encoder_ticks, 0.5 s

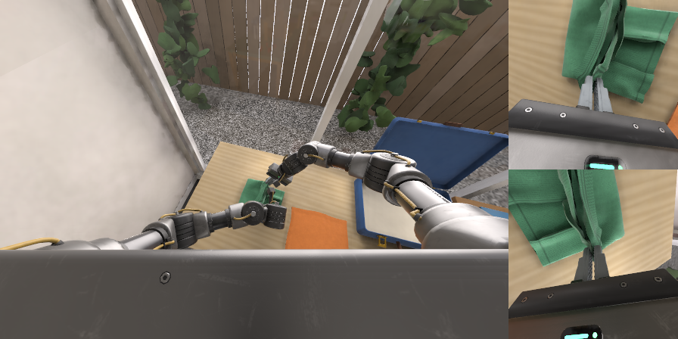R joints 54 22 -87 74 -47 -11 -31, 512 -74 91, 6 45 -89, 34 83 44, 6. L joints 25 0 -77 86 -23 -101 77, 376 -19 90, 42 25 -87, -26 -89 -38, 5. Torso joints 938. Base. Head 0 58. Camera 119 0 839, 53 0 -85, 0 -100 0
2659,2301,1059,2893,1514,1924,1693,6,2329,2048,1167,3030,1789,901,2922,5,938,0,0,2048,2047,2708

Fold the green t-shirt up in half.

2610,2331,1057,2867,1597,1965,1619,5,2340,1999,1119,2918,1808,940,2948,0,938,0,0,2048,2047,2708
